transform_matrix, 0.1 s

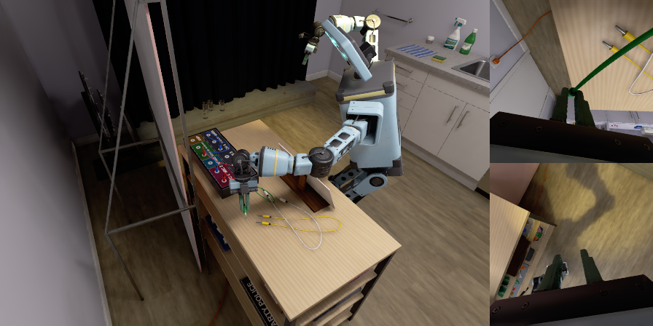R 443 -370 360, 25 0 -97, 1 -100 1, 33. L 411 747 164, -24 41 -88, -86 -51 0, 13. Base. Camera 126 1455 1086, 28 -70 -66, -93 -37 0
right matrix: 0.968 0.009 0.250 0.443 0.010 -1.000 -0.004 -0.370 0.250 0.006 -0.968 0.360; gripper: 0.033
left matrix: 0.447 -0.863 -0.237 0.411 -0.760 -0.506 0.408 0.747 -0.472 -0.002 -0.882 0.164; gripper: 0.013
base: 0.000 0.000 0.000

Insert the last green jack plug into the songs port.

right matrix: 0.968 0.009 0.250 0.443 0.010 -1.000 -0.003 -0.371 0.250 0.005 -0.968 0.360
left matrix: 0.622 -0.743 -0.246 0.443 -0.688 -0.669 0.280 0.715 -0.372 -0.005 -0.928 0.185; gripper: 0.000
